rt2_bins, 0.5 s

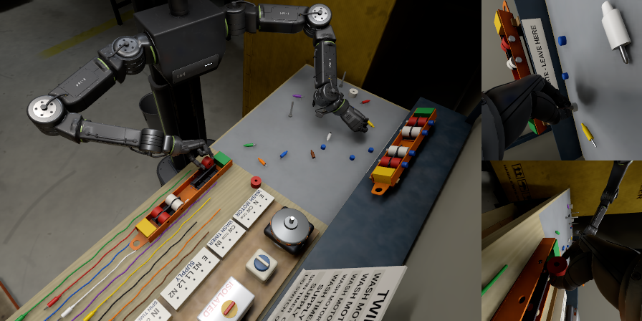R 431 -147 919, 62 28 -74, -26 95 14, 19, tips 12 17 104, 12 59 105, 5 37 53, -8 36 47, -18 35 42. L 613 425 904, 21 78 -59, -96 28 3, 2, tips 13 -29 104, 20 -43 106, 5 -45 105, -8 -35 47, -18 -35 43. Base. Camera 1012 -421 1748, -50 35 -79, 57 82 1

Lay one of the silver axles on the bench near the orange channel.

0 130 128 123 131 115 128 242 128 128 128 128 128 128 128 128 128 128 128 128 128 128 128 114 42 140 77 169 90 255 128 126 127 128 129 128 128 130 127 127 127 127 128 128 128 128 128 128
